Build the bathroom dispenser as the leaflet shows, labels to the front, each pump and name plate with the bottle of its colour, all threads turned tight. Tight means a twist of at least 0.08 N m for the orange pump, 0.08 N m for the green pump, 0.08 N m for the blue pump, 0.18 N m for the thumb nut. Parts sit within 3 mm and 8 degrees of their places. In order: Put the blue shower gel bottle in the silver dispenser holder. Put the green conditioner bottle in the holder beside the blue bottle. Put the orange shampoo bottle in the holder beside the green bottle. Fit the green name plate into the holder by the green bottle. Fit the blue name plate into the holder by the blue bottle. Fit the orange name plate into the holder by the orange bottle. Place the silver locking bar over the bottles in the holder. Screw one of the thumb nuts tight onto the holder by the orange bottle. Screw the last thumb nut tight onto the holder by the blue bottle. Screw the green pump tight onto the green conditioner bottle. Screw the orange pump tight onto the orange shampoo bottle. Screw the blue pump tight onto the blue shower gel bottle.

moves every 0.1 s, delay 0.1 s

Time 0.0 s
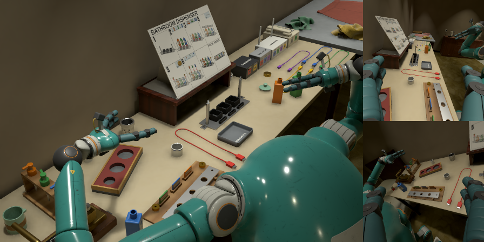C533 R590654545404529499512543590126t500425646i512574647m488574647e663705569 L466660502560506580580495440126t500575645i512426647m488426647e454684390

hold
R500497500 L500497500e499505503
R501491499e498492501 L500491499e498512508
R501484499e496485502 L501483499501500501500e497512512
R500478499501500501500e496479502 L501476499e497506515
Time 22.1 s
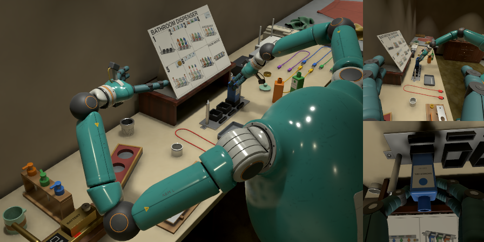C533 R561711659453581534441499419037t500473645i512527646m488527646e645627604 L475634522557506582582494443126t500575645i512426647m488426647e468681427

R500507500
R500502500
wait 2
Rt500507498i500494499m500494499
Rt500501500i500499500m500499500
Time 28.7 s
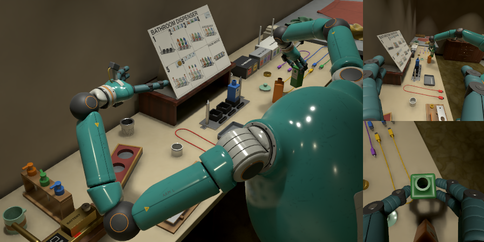C533 R633701685547582532556500417037t500473645i512527646m488526646e641628605 L475634522557506582582494443126t500575645i512426647m488426647e468681427

R464458506500483500500
R456457500499477500500
R453462493499473500500
R451468485500470500500
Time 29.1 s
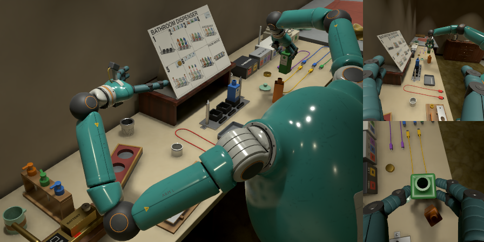C533 R617683686536582544577500436037t500473645i512527646m488526646e640620603 L474634522557506582582495443126t500575645i512426647m488426647e468681427

R450474479500469500500
R449479474500468500500
R450485471499468500500e511486491
R450490468499469500500
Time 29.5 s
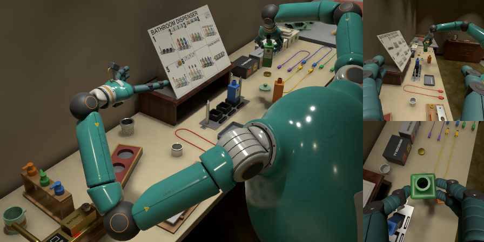C533 R594672676512582556598500479037t500473645i512527646m488526646e646612599 L475634522557506582582494443126t500575645i512426647m488426647e468681427

R450494466500469501500
R451499465500469501500
R452504464499469500500
R453510464499468500500
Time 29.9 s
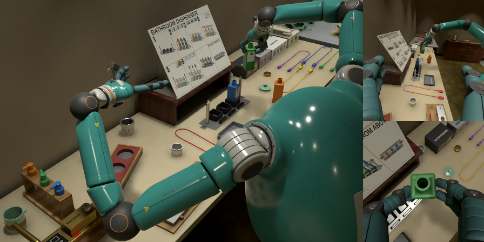C533 R573670661485582556597500526037t500473645i512527646m488526646e648609597 L475633522557506582582495443126t500575645i512426647m488426647e468681427

R455517466499468500500e494503503
R462526471500470500500e492507505
R470536478500472501500e492512507
R482549488499477500500e493518509
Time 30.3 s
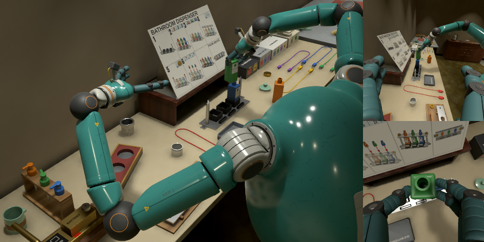C533 R554679646462582543575499566037t500473645i512527646m488526646e646611599 L474634522557506582582494443126t500575645i512426647m488426647e468681427

R491551497500483501500e493520508
R498546500500490500500
R500530501
R502522499
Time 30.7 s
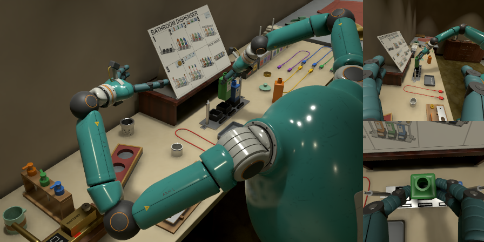C533 R550699644454582534558500581037t500473645i512527646m488526646e642619602 L475633522557506582582495443126t500575645i512426647m488426647e468680427

hold
hold
hold
R501504501500500501500
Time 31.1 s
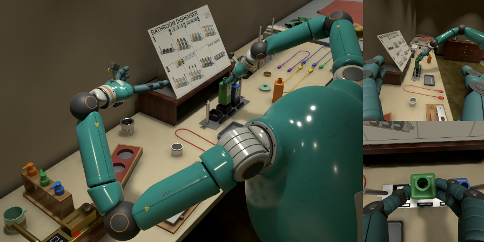C533 R550702644454582534559500581037t500473645i512527646m488526646e641621603 L475634522557506582582495443126t500575645i512426647m488426647e468681427

R501508501
R501511500500499501500
R501511500
R501512500
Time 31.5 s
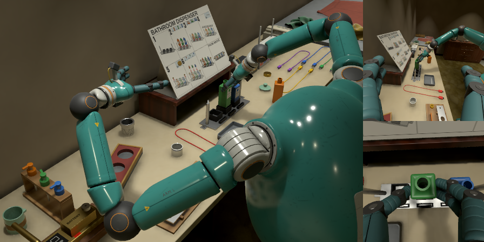C533 R551706644452581533558501581037t500473645i512527646m488526646e641623604 L475634522557506582582494443126t500575645i512426647m488426647e468681427

R500512500
R500513500
R500512500
R500507499
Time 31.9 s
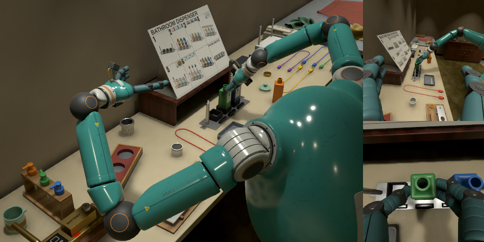C533 R551711644452581533558501581037t500473645i512527646m488526646e640626604 L475634522557506582582494443126t500575645i512426647m488426647e468681427

hold
R500500500
hold
Rt500511497i500491498m500491498
Rt500504499i500497499m500497499
Rt500499500i500501500m500501500
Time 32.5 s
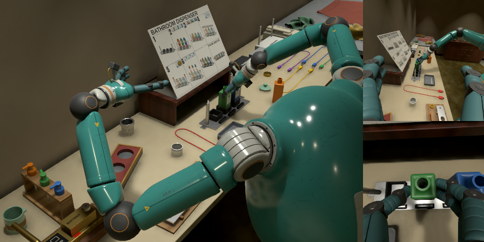C533 R551713644452581533558501581038t500472645i512527646m488527646e640627605 L475634522557506582582494443126t500575645i512426647m488426647e468681427

Rt500498500i500502500m500502500
Rt500497500i500503500m500503500
Rt500497500i500503500m500503500
Rm500503500
Ri500502500
R501499499t500499500
R505491496
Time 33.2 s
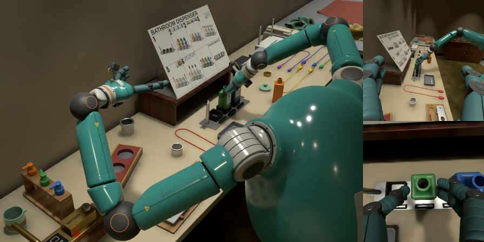C533 R551713644452581533558501581046t500468645i512531646m488531647e640627605 L475634522557506582582494443126t500575645i512426647m488426647e468681427

R509482493
R513477491e518484493
R515476490499502500500t500495500i500504500m500504500
R518477494498509498500t500492500i500507500m500507500
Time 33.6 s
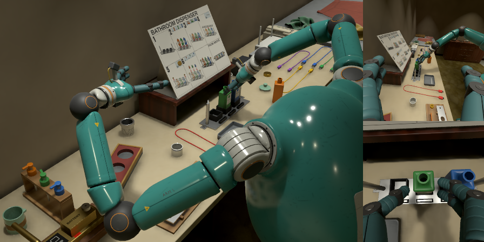C533 R554706642452581534558500582047t500467645i512532646m488532647e645622603 L475634522557506582582494443126t500575645i512426647m488426647e468681427

R523477500498516497500m500507500
R533479506497524496500
R542478512496529496500t500499500i500502500
R548480517496530497500
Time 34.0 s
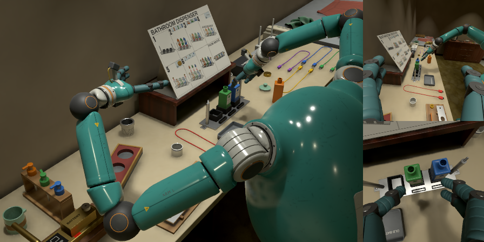C533 R565696641464584541575500566061t500460645i512538646m488538647e653618599 L474633522557506582582495443126t500575645i512426647m488426647e468681427

R550485520496530498500e517495491
R551490523495529499500e515496492
R552494525494529500500
R551499527493529500500
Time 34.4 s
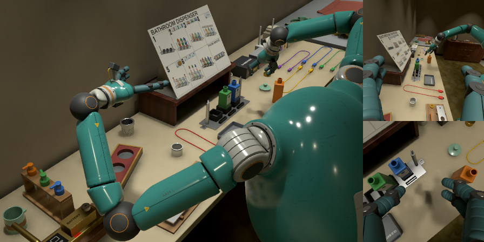C533 R587690650486588546596501527062t500460645i512539646m488539646e661616595 L475634522557506582582494443126t500575645i512426647m488426647e468681427

R549507526492527499500
R540511523493524499500
R529515518494519499500
R517518513496511499500
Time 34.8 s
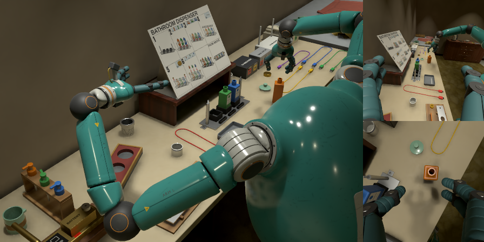C533 R608692661504593537599502487062t500460645i512539646m488539646e663618595 L475634522557506582582494443126t500575645i512426647m488426647e468681427

R507518508
R502511504500501500500
hold
hold
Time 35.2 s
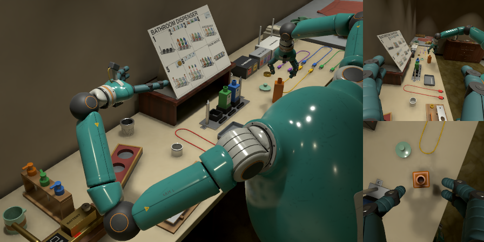C533 R613698665508594533597500476062t500460645i512539646m488539646e660620597 L475634522557506582582494443126t500575645i512426647m488426647e468681427

hold
R496496499500504500500e495496500
R492492497501510500500e491493501
R490492496501515500500
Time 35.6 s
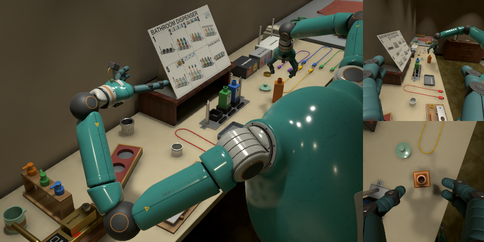C533 R612697665509594533596500472062t500460645i512539646m488539646e659619598 L475634522557506582582494443126t500575645i512426647m488426647e468681427

R491496497500518500500
R496505501499512500500
R501512504
R502510503500501500500
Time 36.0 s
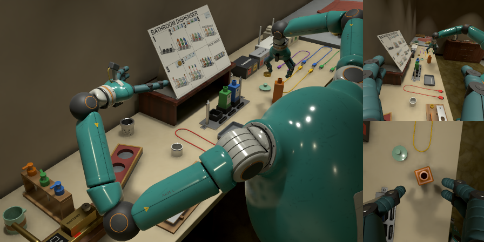C533 R609697664516594530589500454062t500460645i512539646m488539646e654618599 L474634522557506582582494443126t500575645i512426647m488426647e468681427

hold
hold
R500500500
R501499500500499500500
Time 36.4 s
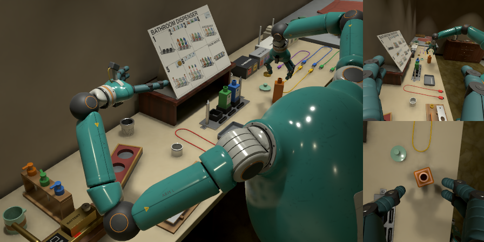C533 R609699665516594530588500453062t500460645i512539646m488539646e653619600 L475633522557506582582495443126t500575645i512426647m488426647e468681427

R503496498500495500500
R504491496500489501500
R506491495500481501500
R506492496500474501500
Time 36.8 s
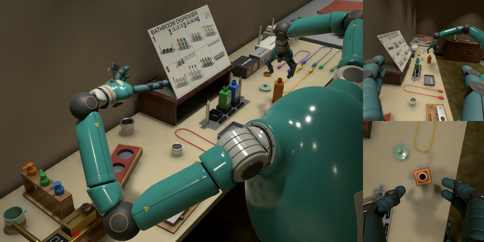C533 R611697664511594532593501464062t500460645i512539646m488539646e656619599 L474634522557506582582494443126t500575645i512426647m488426647e468681427

R506496497500471500500
R505500499500473499500
R503508502500482498500
R501513504500492499500
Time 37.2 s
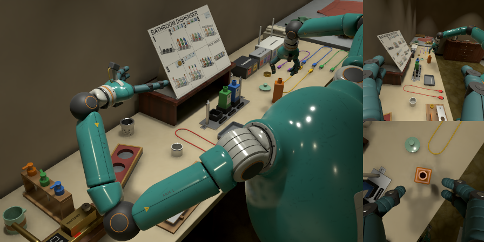C533 R613696663498594534600501503062t500460645i512539646m488539646e666619594 L475633522557506582582495443126t500575645i512426647m488426647e468681427

R500510504
R500503502
hold
hold
R497496499501506500500e496495500
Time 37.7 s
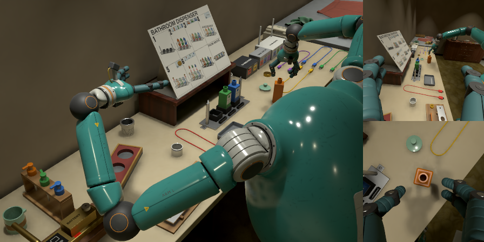C533 R613699664498594534600500507062t500460645i512539646m488539646e666621595 L475634522557506582582494443126t500575645i512426647m488426647e468681427

R493492499501513501500
R490490499501522501500
R492492500501529501500
R493496501500529500500
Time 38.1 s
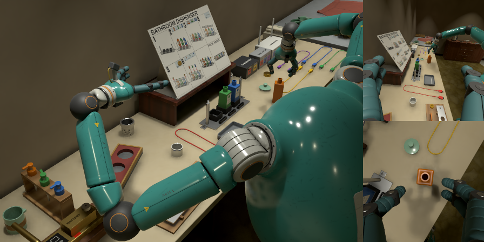C533 R611696664503594535599501488062t500460645i512539646m488539646e662619596 L475634522557506582582494443126t500575645i512426647m488426647e468681427

R495500501499526499500
R499507503499517499500
R502512504499507500500
R502510503
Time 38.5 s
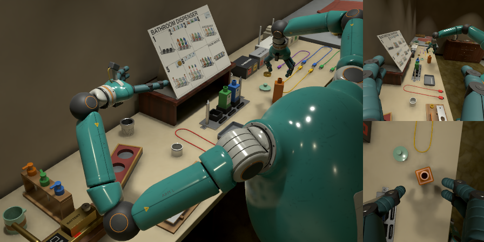C533 R609696664516594531588500453062t500460645i512539646m488539646e653619600 L474634522557506582582494443126t500575645i512426647m488426647e468681427

hold
hold
hold
R502503501500493500500
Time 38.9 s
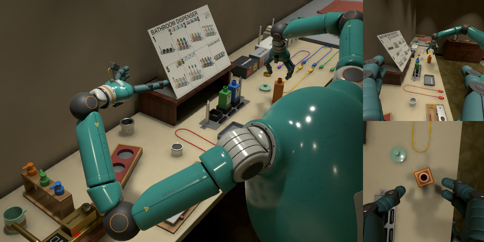C533 R609699665516594530588500452062t500460645i512539646m488539646e652620600 L475634522557506582582495443126t500575645i512426647m488426647e468681427

R504506501500486500500
R506510502500482500500e511501497
R506514503500481500500
R505519505500488500500
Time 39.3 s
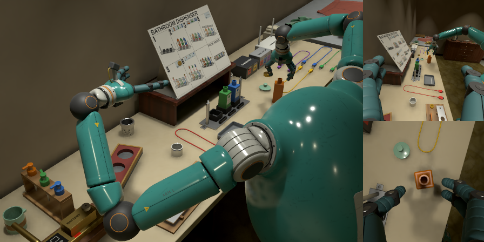C533 R611702666510594533596500471062t500460645i512539646m488539646e656620599 L475633522557506582582495443126t500575645i512426647m488426647e468681427

R504523507
R502522508
R501519506t500504500i500496500m500496500
R501510504t500512500i500488500m500488500
